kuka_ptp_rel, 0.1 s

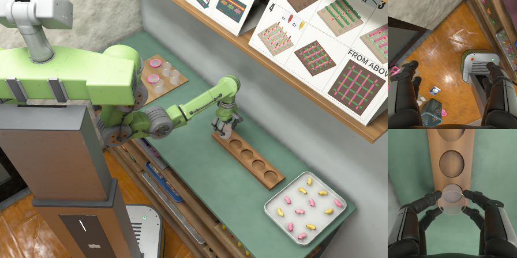R joints 61 -25 81 50 130 134 -61, 271 -539 69, 0 0 -100, -66 76 0, 38, tips 19 -27 146, 18 27 146, -18 27 146, -18 -27 146. L joints 36 -39 64 89 64 -153 118, 316 369 67, 0 0 -100, 0 -100 0, 126, tips 18 74 147, 18 -74 147, -18 -74 147, -18 74 147. Torso joints 724. Base. Camera -760 -451 1333, 63 3 -78, 3 -100 -1

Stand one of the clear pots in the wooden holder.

R: PTP_REL {A1 -0.02, A2 0.24, A3 -0.72, A4 0.13, A5 0.40, A6 -0.60, A7 0.43}
R: GRIP(23.4)
